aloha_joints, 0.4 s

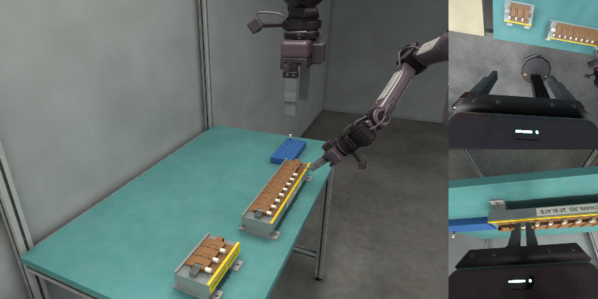R joints 52 62 -106 115 12 -55 90, 470 -223 98, 70 -5 -71, 6 100 -1, 10. L joints -21 141 38 108 -79 46 139, 437 265 481, 0 0 -100, 0 -100 0, 110. Torso joints 888. Base. Camera 293 945 684, 38 -83 -41, -92 -40 -3
[-0.359, 2.454, 0.667, 1.881, -1.377, 0.799, 2.425, 1.00, 0.907, 1.088, -1.850, 2.005, 0.206, -0.955, 1.577, 0.09, 0.888, 0.000, 0.000, 0.000]

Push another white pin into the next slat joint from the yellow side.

[-0.358, 2.453, 0.667, 1.883, -1.377, 0.799, 2.425, 1.00, 0.885, 1.052, -1.873, 1.955, 0.268, -0.937, 1.548, 0.00, 0.888, 0.000, 0.000, 0.000]
